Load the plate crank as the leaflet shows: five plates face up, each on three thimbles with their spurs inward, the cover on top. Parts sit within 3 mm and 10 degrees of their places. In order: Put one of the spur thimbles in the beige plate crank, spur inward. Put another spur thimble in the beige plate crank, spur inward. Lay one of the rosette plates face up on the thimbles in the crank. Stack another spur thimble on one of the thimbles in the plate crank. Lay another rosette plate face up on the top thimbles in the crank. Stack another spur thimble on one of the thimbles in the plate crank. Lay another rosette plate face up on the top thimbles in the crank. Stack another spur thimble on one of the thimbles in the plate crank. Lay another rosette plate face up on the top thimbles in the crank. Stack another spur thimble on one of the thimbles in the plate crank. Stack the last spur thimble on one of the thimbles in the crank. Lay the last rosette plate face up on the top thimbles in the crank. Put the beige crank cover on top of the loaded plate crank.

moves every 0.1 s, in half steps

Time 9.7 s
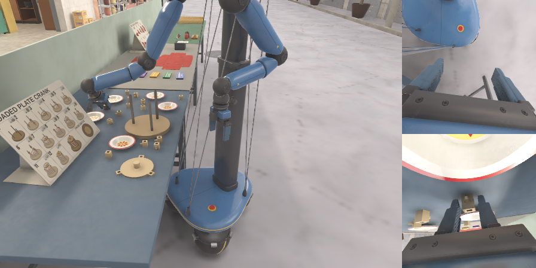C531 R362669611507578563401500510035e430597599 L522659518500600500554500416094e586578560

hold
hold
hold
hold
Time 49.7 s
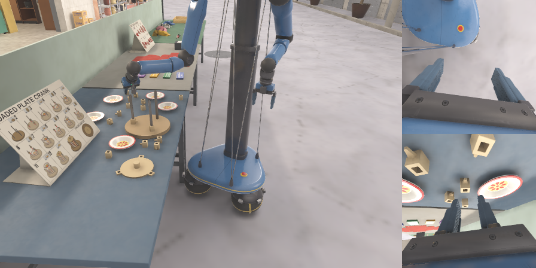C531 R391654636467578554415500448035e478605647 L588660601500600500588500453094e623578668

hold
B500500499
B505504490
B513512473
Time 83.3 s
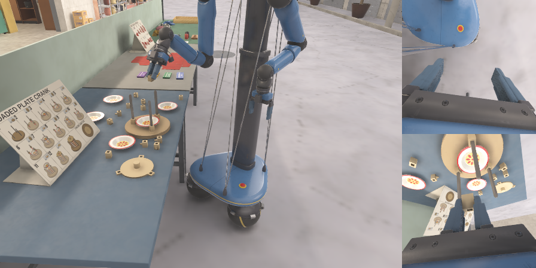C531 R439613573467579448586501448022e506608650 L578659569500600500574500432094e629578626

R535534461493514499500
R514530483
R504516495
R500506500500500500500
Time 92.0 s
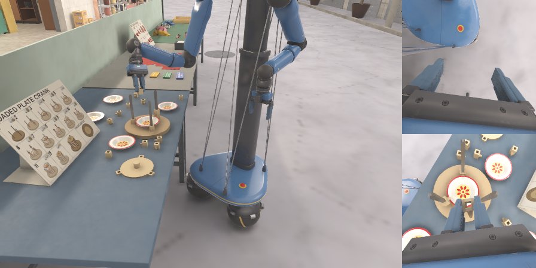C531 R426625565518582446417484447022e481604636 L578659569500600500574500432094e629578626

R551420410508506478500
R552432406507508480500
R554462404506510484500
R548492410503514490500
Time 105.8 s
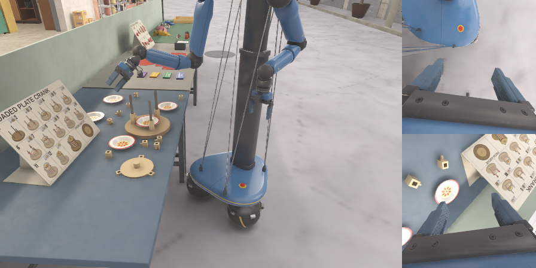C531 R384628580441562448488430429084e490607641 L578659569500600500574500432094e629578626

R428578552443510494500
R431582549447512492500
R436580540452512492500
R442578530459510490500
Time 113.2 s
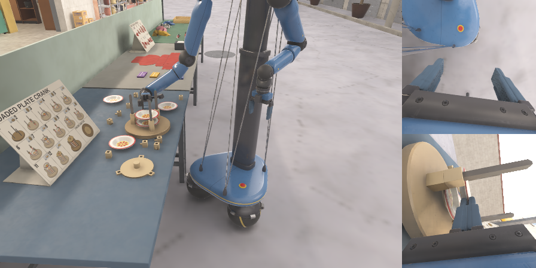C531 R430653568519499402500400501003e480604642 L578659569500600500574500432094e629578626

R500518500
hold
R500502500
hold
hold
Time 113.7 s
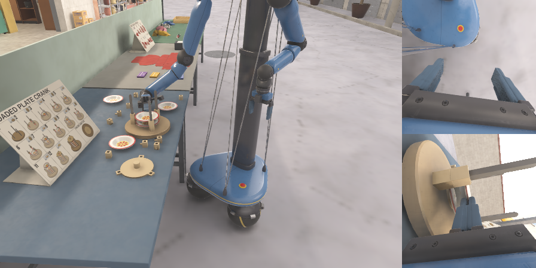C531 R430655568519499402500400501003e477604641 L578659569500600500574500432094e629578626

R500500500500500500515
R500500500500500500514
hold
hold
hold
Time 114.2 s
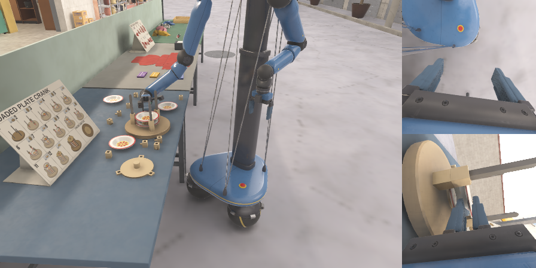C531 R430655568519499402500400501017e477604641 L578659569500600500574500432094e629578626

hold
R500498510
R497498526
R488498549505500494500
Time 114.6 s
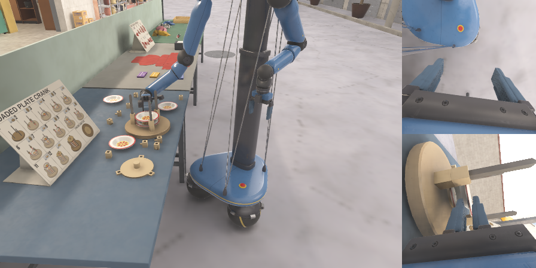C531 R430655569519499402500400501017e478604642 L578659569500600500574500432094e629578626

R474494572517500483500
R466488578528504469518
R461482569540508455500
R456480559548512446500
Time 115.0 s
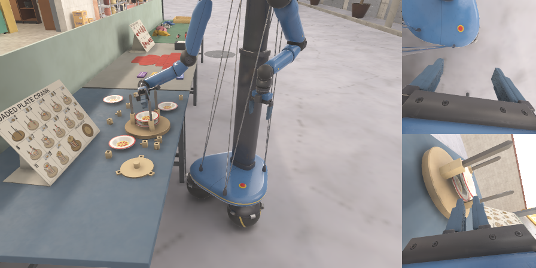C531 R424653584518511402483403486017e482605647 L578659569500600500574500432094e629578626

R451480556550518443500
R447482555549524444500
R444484555546528447500
R441490555547532450500
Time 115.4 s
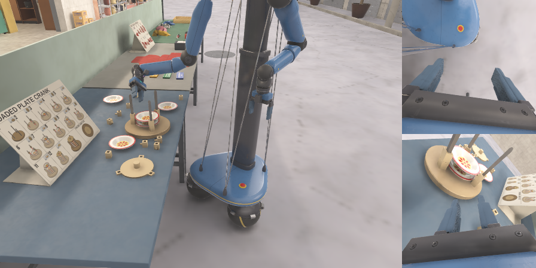C531 R413649597515540409442429460035e481605649 L578659569500600500574500432094e629578626

R442498554545536452500
R446508549545540455500
R453516544546544457500
R457526540543546460500
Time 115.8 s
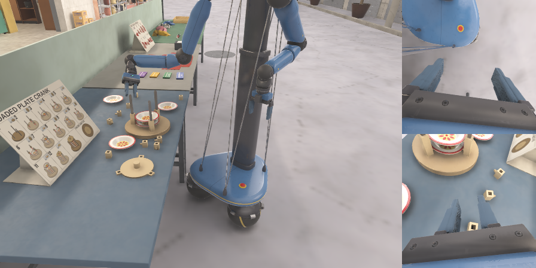C531 R400650609509568427409475466035e474603650 L578659569500600500574500432094e629578626

R461536535538546467500
R471540528530538476500
R483540517519524487500
R494532508509512495500
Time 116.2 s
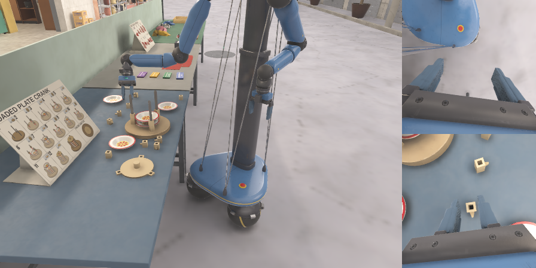C531 R393658615505580441401498488035e470601649 L578659569500600500574500432094e629578626

hold
R500502500
hold
hold
hold
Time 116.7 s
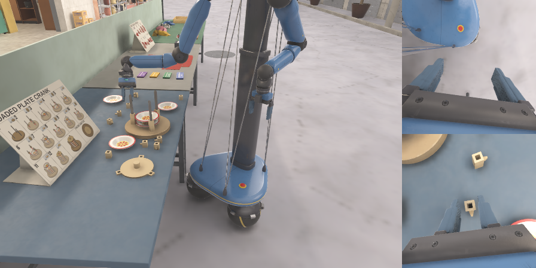C531 R393661616504582443400499491035e470601649 L578659569500600500574500432094e629578626

R500514500500498500500
R500528500500498497500
R500532500500498497500
R499528502
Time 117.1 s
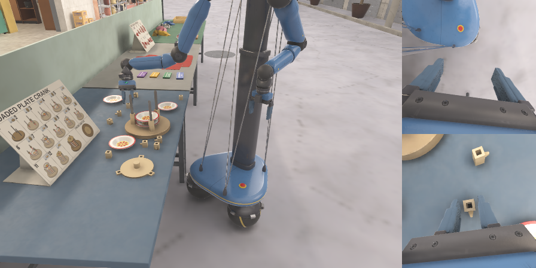C531 R393666616506582443400501490035e467600649 L578659569500600500574500432094e629578626

R502520501
R500512500
hold
R500500500
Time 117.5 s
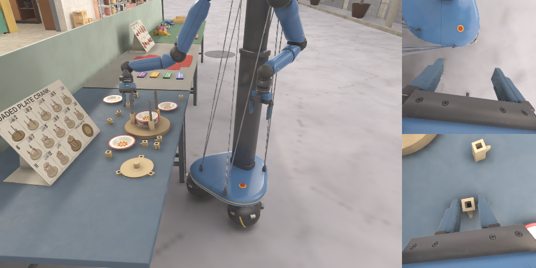C531 R393669616506582443401500490035e467600649 L578659569500600500574500432094e629578626

R500500500500500500481
hold
hold
hold
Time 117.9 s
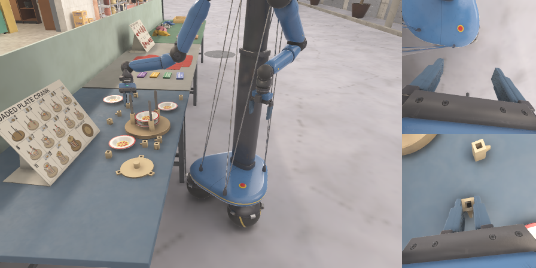C531 R393669616506582443401501490022e466600649 L578659569500600500574500432094e629578626

hold
hold
R500498500500500500493
R500498500500500500504
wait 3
R500500500
hold
hold
R500480500
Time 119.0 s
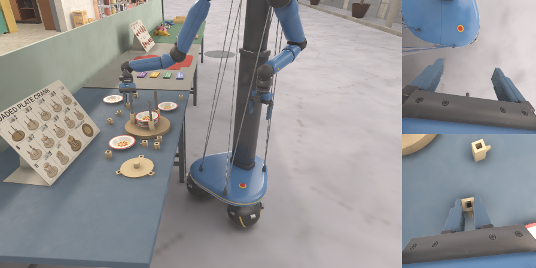C531 R393668616506582443401501490022e466600649 L578659569500600500574500432094e629578626

R501458498
R507432488500498500500
R516412474500496500500
R531406447500492500500
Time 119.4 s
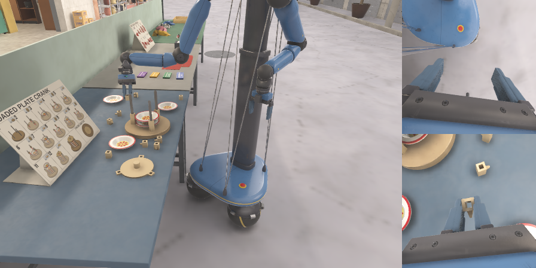C531 R395652612506582443401500488022e471602648 L578659569500600500574500432094e629578626

R544414422498488499500
R550422409498486499500
R554426404498486499500
R555428403498488499500
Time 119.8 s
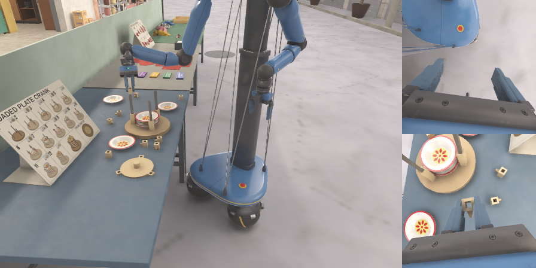C531 R406635592512582444402500479022e475603643 L578659569500600500574500432094e629578626

R558432402498488499500
R561434402498488499500
R561434402498488499500
R562436401500486500500
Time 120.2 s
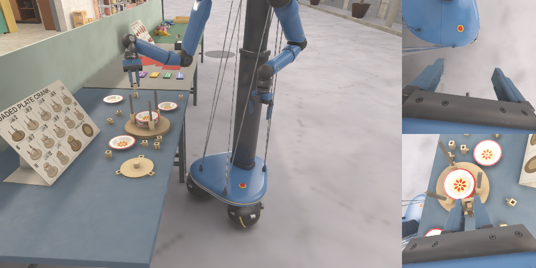C531 R419621571517582446404500471022e476603636 L578659569500600500574500432094e629578626

R563442399500486500500
R564452397498488499500
R567464397498486499500
R566486402498486499500
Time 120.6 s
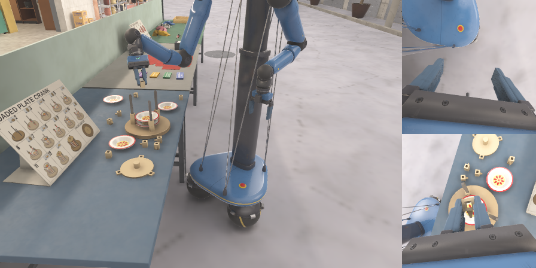C531 R434612549522582448408500461022e475600626 L578659569500600500574500432094e629578626

R559510414498488499500
R539528441498492499500
R519534471498496499500
R506524492
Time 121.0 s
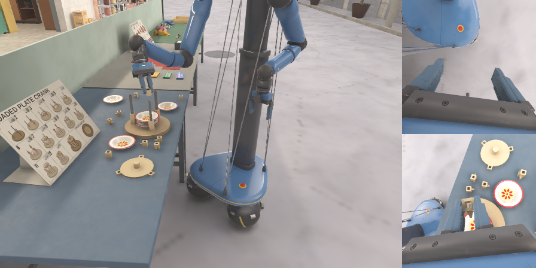C531 R441618538526582449410501456022e477600621 L578660569500600500574500432094e629578626

hold
hold
hold
R498512499500498503500
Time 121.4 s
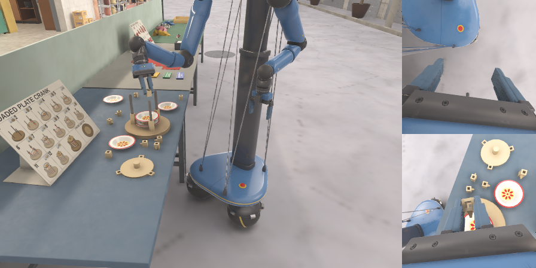C531 R441618538525582448410500456022e478600621 L578659569500600500574500432094e629578626

R500526497
R498530499
R499526502
R499526502
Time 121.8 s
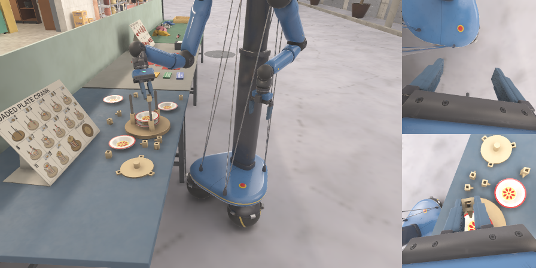C531 R441624538525582449411500455022e479600622 L578659569500600500574500432094e629578626

R500528500
R500542500
R498560499
R498572499
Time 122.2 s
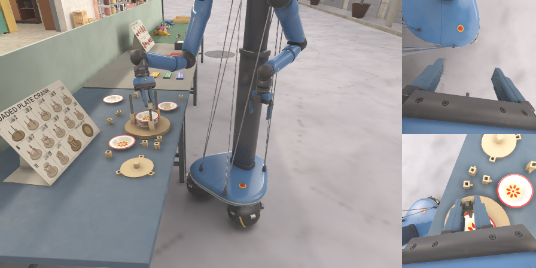C531 R441635538525582449411500455022e480601624 L578659569500600500574500432094e629578626

R498574499
R498562499
R498544499
R498530499
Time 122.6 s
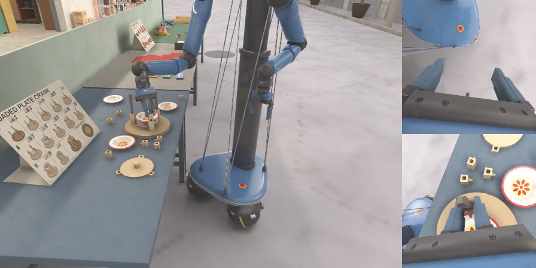C531 R441647538525582449411500455022e482602625 L578659569500600500574500432094e629578626

R498520499500500500514
R500510497500500500509
hold
hold
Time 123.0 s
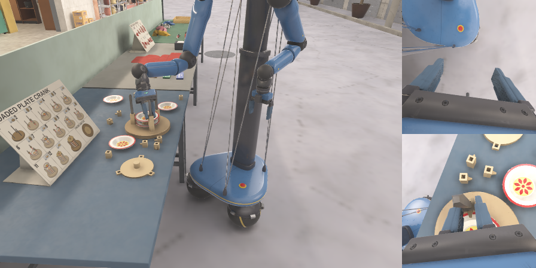C531 R441649538525582449411500455031e482602625 L578659569500600500574500432094e629578626

hold
R500500500
hold
hold
hold
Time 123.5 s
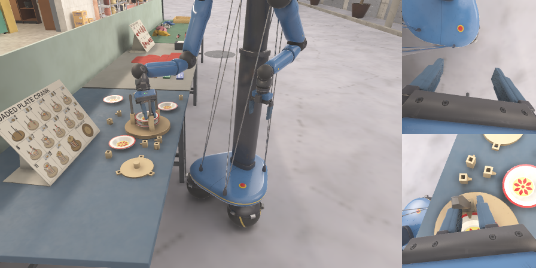C531 R441649538525582449411500455031e482602625 L578659569500600500574500432094e629578626

R500480500
R500458500
R500428500
R500402500
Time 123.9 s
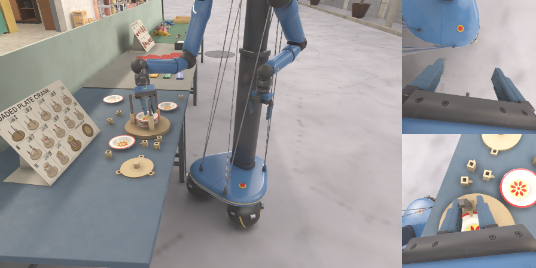C531 R441641538525582449410500455031e481602625 L578659569500600500574500432094e629578626

R499386504
R493392515504502501504
R469432553512510507500
R446476590521516512500
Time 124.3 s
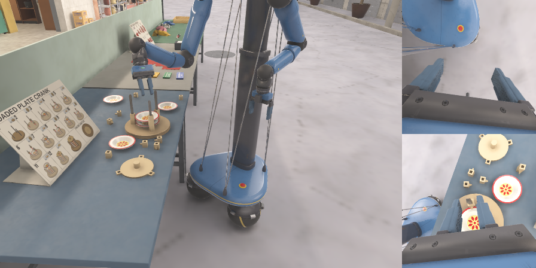C531 R438620543521585451409498459031e478600623 L578660569500600500574500432094e629578626

R434510611524518515500
R431528617526520516500
R434540620528522516500
R437544617528522516500
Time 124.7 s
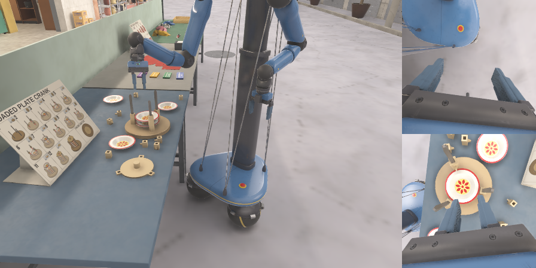C531 R423624568504594466404494472035e479603630 L578659569500600500574500432094e629578626

R440548619531520513500
R444550620534520510500
R450554622537522505500
R455556624541522500500
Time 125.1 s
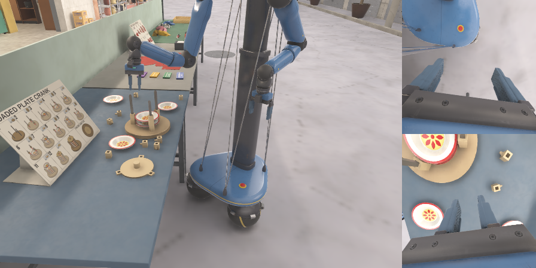C531 R411635593494599489401493486035e481604636 L578659569500600500574500432094e629578626

R458554626544522497500
R464548628544522497500
R467542631545520496500
R470538633546520494500
